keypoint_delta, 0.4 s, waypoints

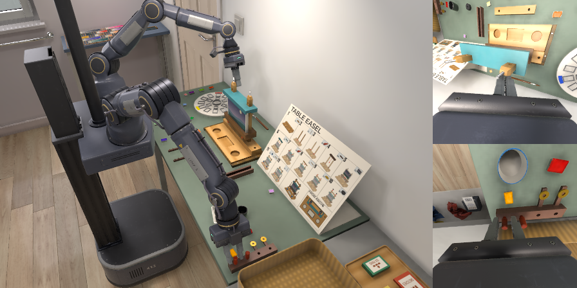R 24 865 550, 12 95 -28, 91 0 41, 26. L 70 655 1258, 18 91 -38, -37 42 83, 2. Base. Camera 911, -2 62 79, 100 4 0

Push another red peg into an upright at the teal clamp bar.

R499502499525500512478499491 L500499498498504508502501500 B500500500
